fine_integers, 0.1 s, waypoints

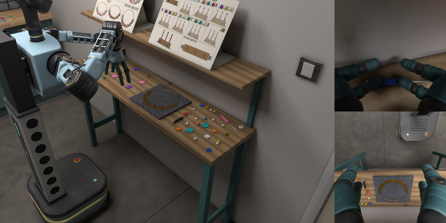R 251 -350 1071, 0 0 -100, 0 100 0, 112, tips 19 -66 131, 19 66 131, -19 66 131, -19 -66 131. L 711 291 825, 74 -18 -65, -23 -97 1, 30, tips 19 23 109, 19 -23 109, -19 -23 109, -19 23 109. Base. Camera -363 -1364 1706, 55 60 -58, 74 -67 1
25070,-35030,107146,-38,-31388,-63,11170,1852,-6587,13115,1857,6571,13121,-1857,6572,13121,-1857,-6575,13119,71146,29135,82546,27469,-3156,12648,3048,1858,2329,10877,1857,-2339,10874,-1857,-2284,10875,-1857,2280,10860,0,0,0

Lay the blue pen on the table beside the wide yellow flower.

25052,-35049,107152,9,-31411,22,11170,1852,-6583,13117,1857,6567,13123,-1857,6567,13123,-1857,-6567,13123,71158,29123,82349,27480,-3153,12661,3042,1858,2383,10888,1857,-2367,10888,-1857,-2205,10868,-1857,2272,10849,2,46,1
